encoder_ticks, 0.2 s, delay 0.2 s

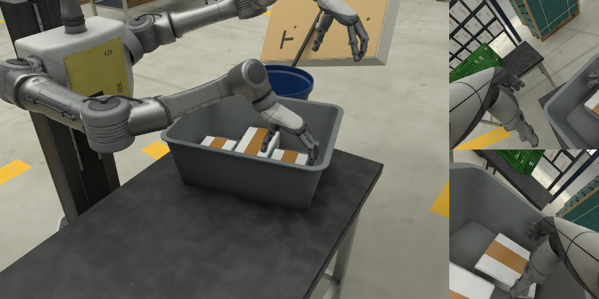R joints 88 26 -73 84 57 -73 68, 749 81 887, 0 1 -100, 97 22 0, 104, tips 8 -13 132, 25 115 133, 7 115 134, -11 117 129. L joints 91 62 -58 85 76 -85 43, 766 299 1096, 0 0 -100, -100 -1 0, 104, tips 9 10 133, 25 -112 135, 6 -113 135, -11 -113 131. Torso joints 545. Camera 1107 -702 1474, -48 67 -56, 82 57 -3
3053,2341,1216,3001,2698,1216,2817,104,8,-13,132,25,115,133,7,115,134,-11,117,129,3087,2750,1393,3011,2909,1086,2535,104,9,10,133,25,-112,135,6,-113,135,-11,-113,131,545

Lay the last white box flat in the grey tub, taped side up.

3131,2392,1261,3006,2788,1155,2782,103,8,-13,131,25,115,133,7,115,134,-11,117,129,3089,2749,1393,3008,2909,1085,2534,104,9,10,133,25,-112,135,7,-113,135,-11,-113,131,543
